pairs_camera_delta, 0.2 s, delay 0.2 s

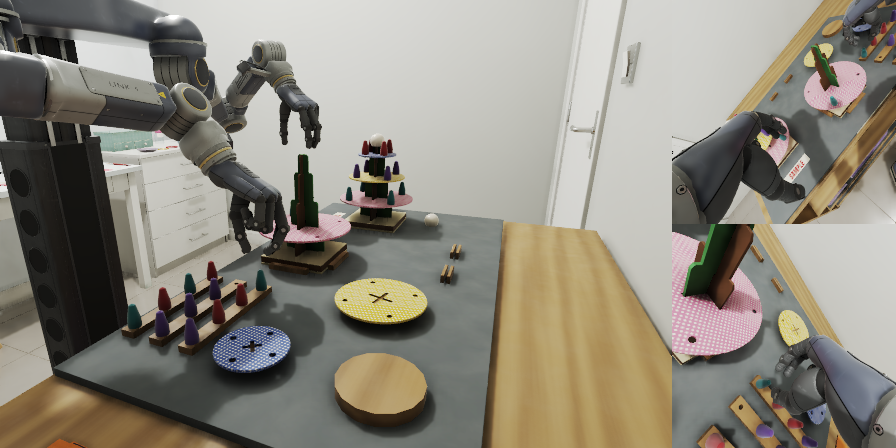R -126 35 661, -2 99 13, 99 3 -11, 23, tips 15 28 124, 24 66 126, 6 66 125, -10 40 66, -22 40 59. L -95 -204 1008, 0 95 30, -74 -20 65, 81, tips 15 1 124, 23 -95 125, 6 -95 125, -10 -41 66, -22 -39 59. Base. Camera 326, 0 -95 -30

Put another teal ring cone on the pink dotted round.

R: position x=+2 y=+20 z=+1 rotation rx=+0.0 ry=+0.9 rz=+0.4 grip=+1 thumb thumb_x=+0 thumb_y=+0 thumb_z=+0 ring ring_x=+0 ring_y=+0 ring_z=+0 little little_x=+0 little_y=+0 little_z=-1 | L: position x=+0 y=+0 z=+0 thumb thumb_x=+0 thumb_y=+1 thumb_z=+0 index index_x=+0 index_y=+0 index_z=+1 middle middle_x=-1 middle_y=+0 middle_z=+0 ring ring_x=+0 ring_y=+0 ring_z=+0 little little_x=+0 little_y=+0 little_z=+0 | base forward=+0 left=+0 turn_left=+0.0
